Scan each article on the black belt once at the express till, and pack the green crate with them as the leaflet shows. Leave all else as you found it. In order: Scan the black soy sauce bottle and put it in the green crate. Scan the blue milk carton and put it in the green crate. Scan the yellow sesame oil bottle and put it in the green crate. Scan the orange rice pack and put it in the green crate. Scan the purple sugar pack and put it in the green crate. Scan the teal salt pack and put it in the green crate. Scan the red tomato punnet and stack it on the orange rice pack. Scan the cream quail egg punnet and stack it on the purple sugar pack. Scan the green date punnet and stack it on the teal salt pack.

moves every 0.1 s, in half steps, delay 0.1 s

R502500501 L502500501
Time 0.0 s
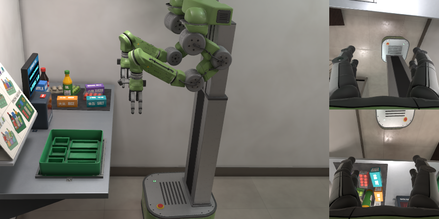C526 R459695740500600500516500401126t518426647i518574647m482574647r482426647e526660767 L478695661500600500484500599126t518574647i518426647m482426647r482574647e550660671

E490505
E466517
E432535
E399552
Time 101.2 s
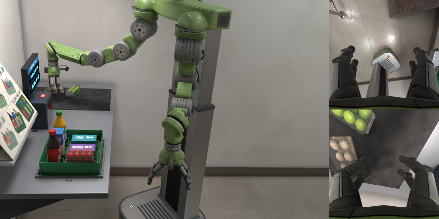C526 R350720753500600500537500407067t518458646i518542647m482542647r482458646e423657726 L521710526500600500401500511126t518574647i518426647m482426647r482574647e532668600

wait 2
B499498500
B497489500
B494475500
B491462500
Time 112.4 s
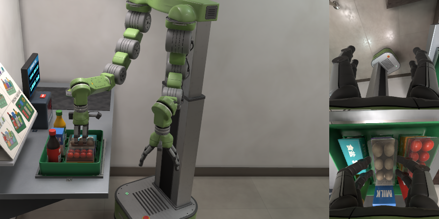C526 R422716603500600500510500401051t518466646i518533646m482533646r482466646e450660675 L512710556500600500401500511126t518574647i518426647m482426647r482574647e523668630

hold
R500498502
hold
hold
Rt500505499i500493499m500493499r500507499
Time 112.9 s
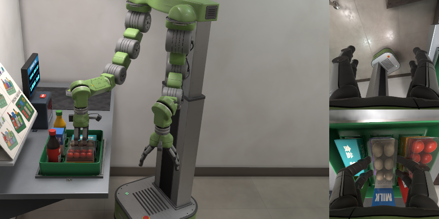C526 R422718603500600500510500401052t518465646i518533647m482534646r482466646e451660675 L512710556500600500401500511126t518574647i518426647m482426647r482574647e523668630

Rt500499500i500499500m500499500r500501500
Ri500501500m500501500r500499500
Rt500498500i500502500m500502500r500498500
Rt500498500i500502500m500502500r500498500
Rt500497500i500503500m500503500r500497500
Rt500497500i500503500m500503500r500497500
Rt500498500i500504500m500503500
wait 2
Rm500501500
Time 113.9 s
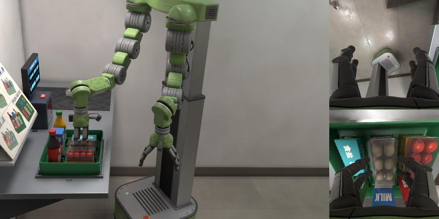C526 R422718603500600500510500401062t518461646i518539647m482539646r482461646e451660675 L512710556500600500401500511126t518574647i518426647m482426647r482574647e523668630

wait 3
R500488504
R500470504
R496458517500498500500
R488456539500492500500
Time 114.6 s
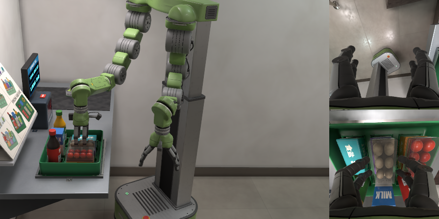C526 R422715603500600500510500401062t518461646i518539647m482539646r482461646e451660675 L512710556500600500401500511126t518574647i518426647m482426647r482574647e523668630

R477464567502486500500
R467472590502482500500
R460482603502480500500t500497500i500503500m500503500r500497500
R460490606502478500500
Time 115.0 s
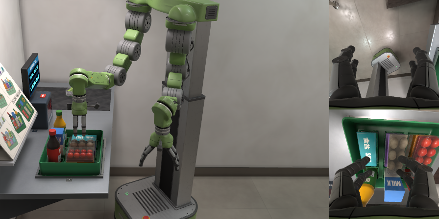C526 R417708615500600499519499402063t518461646i518539647m482539646r482461646e450666683 L512710556500600500401500511126t518574647i518426647m482426647r482574647e523668630

R460496606502478500500t500498500
R458500607502478500500i500501500
R458504607502478500500
R460508606504478500500
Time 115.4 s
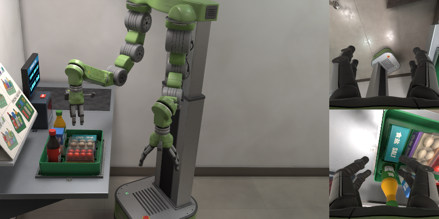C526 R409706637499600499534499406068t518458646i518542647m482542646r482459646e449671697 L512710556500600500401500511126t518574647i518426647m482426647r482574647e523668629

R460508606504480500500
R458508607502480500500
R459510609502478500500
R461510608502478500500
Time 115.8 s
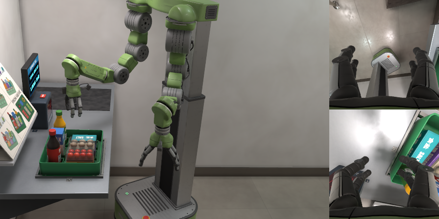C526 R400708659500600499548499412068t518458646i518542647m482542646r482459646e451673710 L512710556500600500401500511126t518574647i518426647m482426647r482574647e523668629

R461510608502478500500
R462512606502478500500
R462512606502478500500
R463510608502480502500
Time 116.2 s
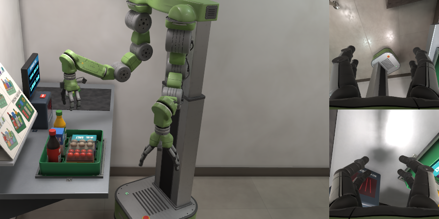C526 R392710681500600499562499421068t518458646i518542647m482542646r482458646e453674720 L512710556500600500401500511126t518574647i518426647m482426647r482574647e523668629

R465510608502480502500
R469512610502478502500
R473512609502478500500
R475510609502478500500
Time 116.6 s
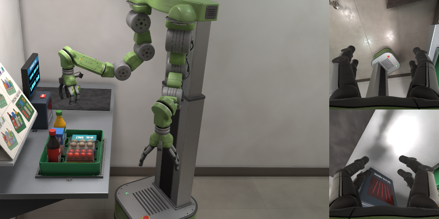C526 R384712703500600499573500432068t518458646i518542647m482542646r482458646e454674727 L511710556500600500401500511126t518574647i518426647m482426647r482574647e523668629

R475510611502478502500
R479512611502480502500
R481512610502480500500
R483510610502478500500
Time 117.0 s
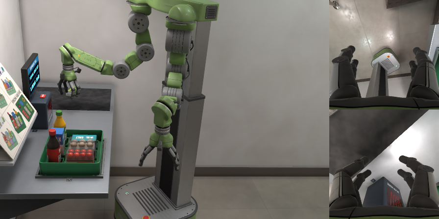C526 R379715726500600499583500444068t518458646i518542647m482542646r482458646e453673732 L511710556500600500401500511126t518574647i518426647m482426647r482574647e523668629

R483510610502478502500
R485510612502480502500
R487510612502480502500
R487510612502478500500
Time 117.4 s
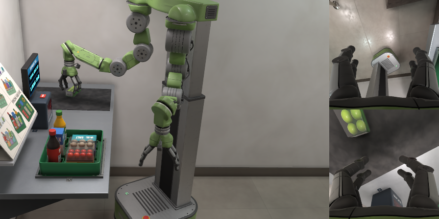C526 R375717749500600499591500458068t518458646i518542647m482542646r482458646e449672738 L511710556500600500401500511126t518574647i518426647m482426647r482574647e522668629

R487510610502478500500
R487510608500480502500
R491510591500484502500
R493506569502486502500
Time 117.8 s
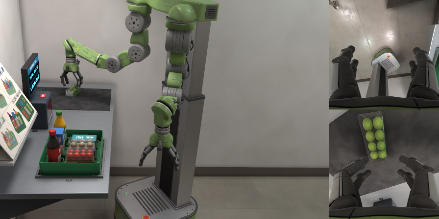C526 R372719772500600499596499472068t518458646i518542647m482542646r482458646e443670746 L511710556500600500401500511126t518574647i518426647m482426647r482574647e522668629

R496502543
R500500518
hold
hold
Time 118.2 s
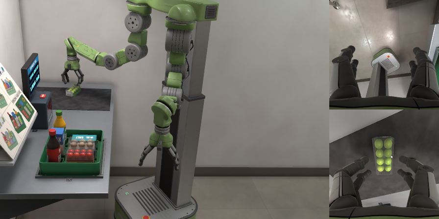C526 R371721783500600500598500479068t518458646i518542647m482542646r482458646e440668750 L511709556500600500401500511126t518574647i518426647m482426647r482574647e522668629

hold
Re500464498
R502498500500498500500
hold
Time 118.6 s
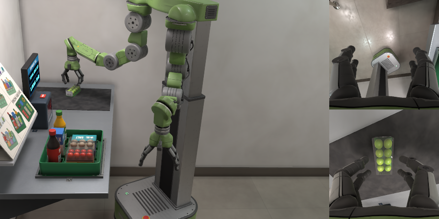C526 R371721782500600500598500478068t518458646i518542647m482542646r482458646e440668750 L511710556500600500401500511126t518574647i518426647m482426647r482574647e522668629

R502498500500500500500
hold
hold
R502512504
R501524506
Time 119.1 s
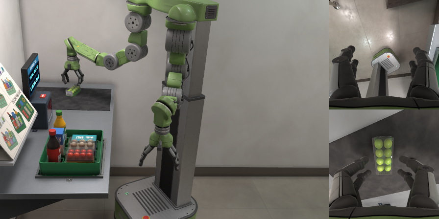C526 R371721782500600500598500479068t518458646i518542647m482542646r482458646e440668750 L511710556500600500401500511126t518574647i518426647m482426647r482574647e522668629

R501536506
R500540504t500503500i500497500m500497500r500503500
R502536502i500495500m500495500r500505500
R502526500t500507499i500490499m500490499r500510499
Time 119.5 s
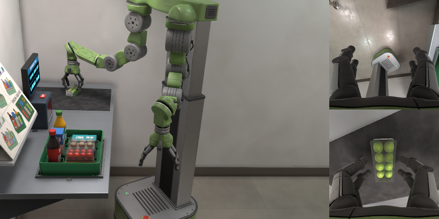C526 R371729783500600500598500479065t518459646i518541647m482541646r482459646e440670750 L511710556500600500401500511126t518574647i518426647m482426647r482574647e522668629

R502514500t500501500i500498500m500498500r500502500
Ri500501500m500501500r500499500
Rt500498501r500496501
Rt500503500i500497500m500497500r500503500
Rt500505500i500495500m500495500r500505500
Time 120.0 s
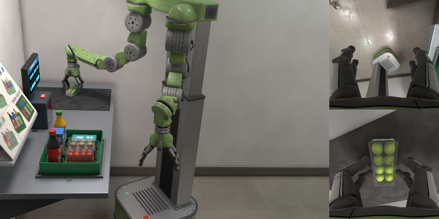C526 R371731783500600500598500479060t518461646i518538646m482537646r482463646e440671750 L511710556500600500401500511126t518574647i518426647m482426647r482574647e522668629

Rt500505500r500505500
Rt500505500i500495500m500495500r500505500
Rt500502500i500497500m500497500r500503500
Rt500505499i500491499m500492499r500508499
Rt500509498i500486497m500486497r500514497
Ri500485497m500485497
Rt500509498i500486497m500486497r500514497
hold
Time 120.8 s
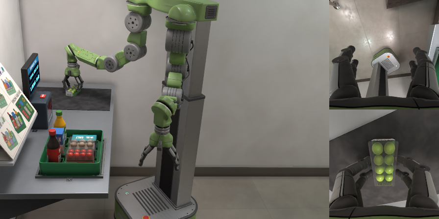C526 R371731783500600500598500479051t518466646i518533647m482534646r482466646e440672750 L511710556500600500401500511126t518574647i518426647m482426647r482574647e522668629

hold
R504482498
R505462489500504500500
R507450467500514500500
R510448441500526500500
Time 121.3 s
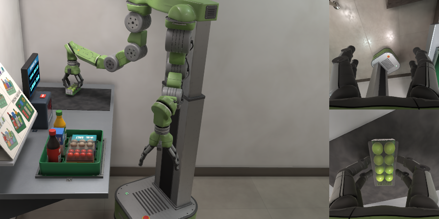C526 R371727782500600500597500477051t518466646i518533647m482534646r482466646e441671749 L511709556500600500401500511126t518574647i518426647m482426647r482574647e522668629

R512454420500532500500
R513462410498536498500
R514472402498538498500
R516476396498538498500
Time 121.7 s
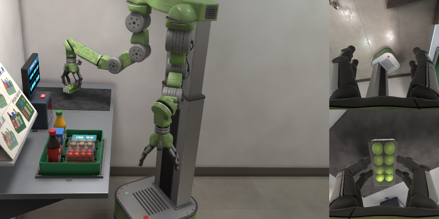C526 R374718765500600500589500454051t518466646i518533647m482534646r482466646e445671743 L511710556500600500401500511126t518574647i518426647m482426647r482574647e522668629

R518482396498536498500
R516486396500536500500
R518490396500538500500
R518492396498538498500
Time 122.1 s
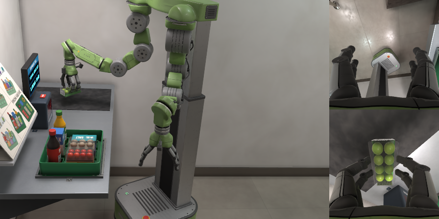C526 R377714743499600501573501432051t518466646i518533647m482534646r482466646e450673736 L511710556500600500401500511126t518574647i518426647m482426647r482574647e522668629

R518494396496536498500
R518496396498536500500
R518496396498538500500
R518496396498538500500
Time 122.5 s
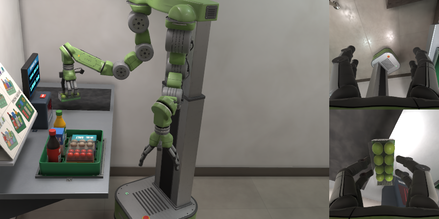C526 R380713721500600501552501415051t518466646i518533647m482534646r482466646e453674731 L511710556500600500401500511126t518574647i518426647m482426647r482574647e522668629

R520496396498536498500
R520496398498536498500
R518496402498536500500
R517496408498534500500
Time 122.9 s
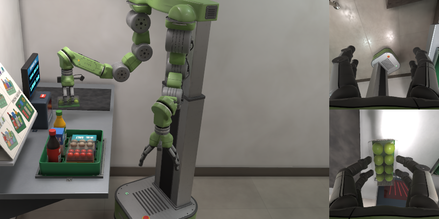C526 R384713698500600501527501404051t518466646i518533647m482534646r482466646e452676726 L511710556500600500401500511126t518574647i518426647m482426647r482574647e522668629

R515496428498526500500
R511498451498516500500
R508498475498508500500
hold
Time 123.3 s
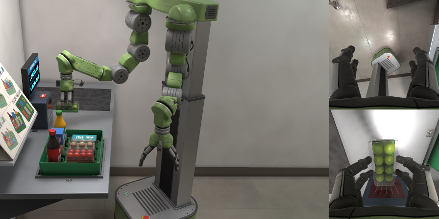C526 R387712684500600501511501401051t518466646i518533647m482534646r482466646e450677720 L511710556500600500401500511126t518574647i518426647m482426647r482574647e523668629

hold
hold
hold
hold
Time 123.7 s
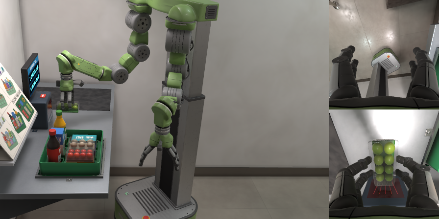C526 R387712684500600500510500401051t518466646i518533647m482534646r482466646e450677720 L512710556500600500401500511126t518574647i518426647m482426647r482574647e523668629

R511496485
R525494465
R540490440500498500500
R553488422500496500500
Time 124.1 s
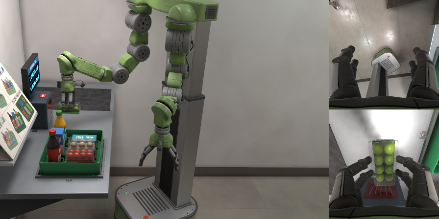C526 R390712679500600500510500401051t518466646i518533647m482534646r482466646e450676719 L511710556500600500401500511126t518574647i518426647m482426647r482574647e523668629

R557486412498496500500
R559488408
R559488406498498498500
R559490406
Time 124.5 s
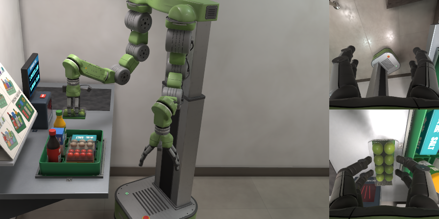C526 R402709660499600500513500401051t518466646i518533647m482534646r482466646e452675712 L512710556500600500401500511126t518574647i518426647m482426647r482574647e523668629

R557494406
R555498404498504500500
R551506404
R547514409498504500500
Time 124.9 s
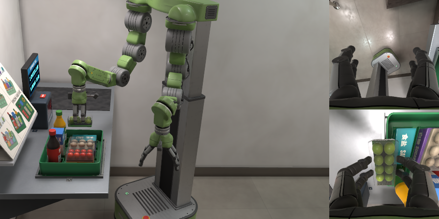C526 R414709639500600501512501401051t518466646i518533647m482534646r482466646e452674701 L511710556500600500401500511126t518574647i518426647m482426647r482574647e522668629

R535524432
R522532456
R508534481
R502528498
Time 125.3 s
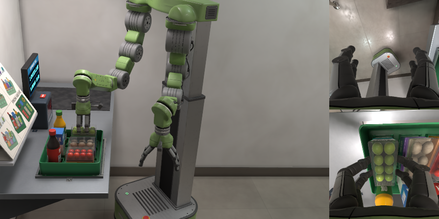C526 R420715625500600501511501401051t518466646i518533647m482534646r482466646e453673692 L512710556500600500401500511126t518574647i518426647m482426647r482574647e523668630

R498516504
hold
hold
hold
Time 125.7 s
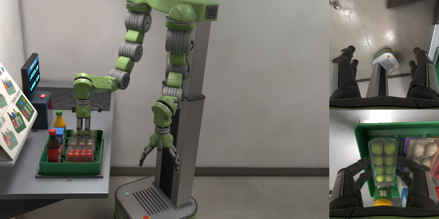C526 R420718625500600500510500401051t518466646i518533646m482533646r482466646e453674692 L512710556500600500401500511126t518574647i518426647m482426647r482574647e523668630

hold
Rt500507499i500490498m500490498r500510498
Rt500502500i500497500m500497500r500504500
Rt500499500i500501500m500501500r500499500
Rt500499500i500501500m500501500r500499500
Rt500498500i500502500m500502500r500498500
Rt500498500i500502500m500502500r500498500
Rt500496500i500504500m500504500r500496500
Rm500503500
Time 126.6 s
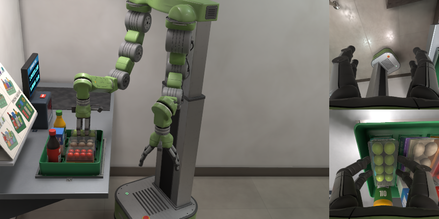C526 R420718625500600500511500401057t518463647i518536647m482536646r482464647e453674692 L512710556500600500401500511126t518574647i518426647m482426647r482574647e523668629

hold
hold
Rm500501500
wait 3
R502494502
R502478504
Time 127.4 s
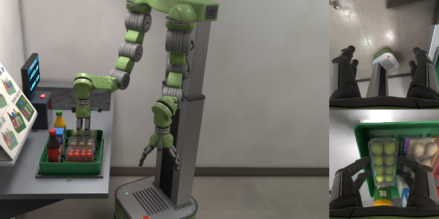C526 R420718625500600500511500401062t518461647i518539647m482539646r482461646e453674692 L512710556500600500401500511126t518574647i518426647m482426647r482574647e523668629

R501462508
R503454526
R507452548
R509460569
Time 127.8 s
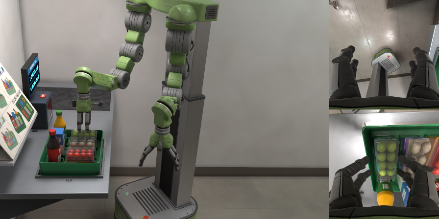C526 R421711628500600499511500401062t518461647i518539647m482539646r482461646e453674693 L512710556500600500401500511126t518574647i518426647m482426647r482574647e523668629

R510470583i500501500
R514476595t500494500i500506500m500506500r500494500
R514482603t500488500i500512500m500512500r500488500
R513486605t500487500i500513500m500513500r500487500
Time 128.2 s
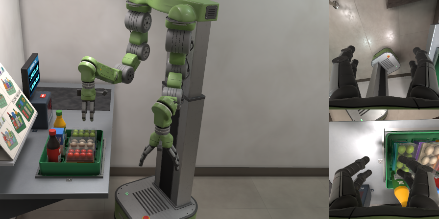C526 R423704646499600499511499401068t518458647i518542647m482542647r482458647e458671706 L512710556500600500401500511126t518574647i518426647m482426647r482574647e523668629

R513490605
R511494589
R509496567t500499500
R504498542
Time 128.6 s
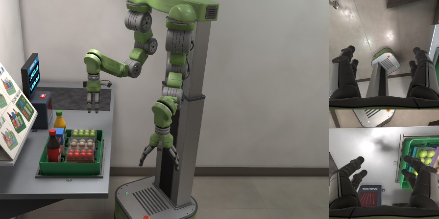C526 R426702665500600499511499401089t519447647i518553647m482552647r482448647e466669723 L512710556500600500401500511126t518574647i518426647m482426647r482574647e522668629

hold
hold
hold
hold
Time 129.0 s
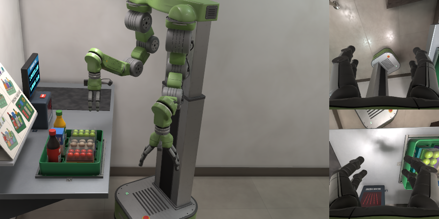C526 R426702669500600500511500401090t519447647i518553647m482553646r482447647e469668726 L511710556500600500401500511126t518574647i518426647m482426647r482574647e522668629

hold
hold
R501500506
R501500506
hold
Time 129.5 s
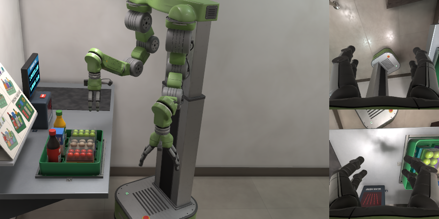C526 R426702669500600500511500401090t519447647i518553647m482553646r482447647e469668727 L512710556500600500401500511126t518574647i518426647m482426647r482574647e522668629

hold
hold
hold
hold
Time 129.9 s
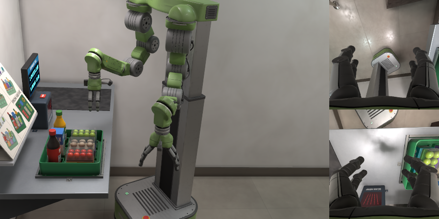C526 R426702669500600500511500401090t519447647i518553647m482553646r482447647e469668727 L511710556500600500401500511126t518574647i518426647m482426647r482574647e522668629

hold
hold
hold
hold
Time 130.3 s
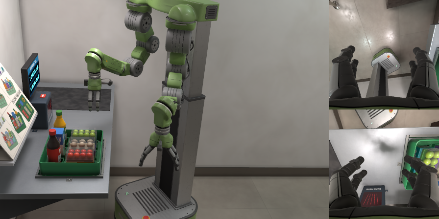C526 R426702669500600500511500401090t519447647i518553647m482553646r482447647e469668727 L511710556500600500401500511126t518574647i518426647m482426647r482574647e522668629

done
